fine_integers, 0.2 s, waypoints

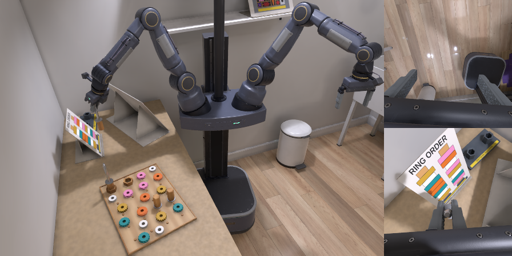R 152 -642 1077, -25 -43 -87, -87 50 0, 11. L 388 498 1120, 0 0 -100, 0 -100 0, 110. Base. Camera 1331 -228 1730, -82 4 -57, 8 100 -5
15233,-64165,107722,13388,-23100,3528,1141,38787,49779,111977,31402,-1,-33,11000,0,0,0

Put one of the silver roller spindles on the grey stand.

10505,-66667,107738,12111,-23694,3189,0,38789,49794,111970,31402,-2,-15,11000,0,-3,-1
